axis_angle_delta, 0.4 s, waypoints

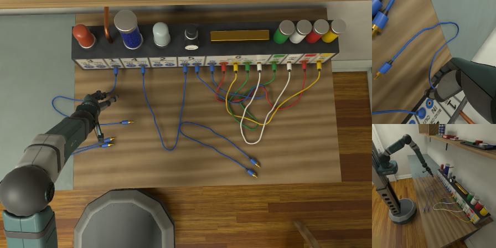R 652 -89 76, 45 -64 -62, 37 77 -53, 14, tips 15 27 124, 15 67 125, 6 43 74. Base. Camera 385 -340 1276, 13 -1 -99, -3 -100 1

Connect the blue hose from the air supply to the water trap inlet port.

position: -4.4 -1.9 -0.1; rotation: 0.54 -0.20 -0.82 32.9; gripper: 1.4; thumb: -0.1 -0.1 0.1; index: 0.0 0.0 0.0; middle: 0.0 0.0 0.1
base: 0.0 0.0 0.0
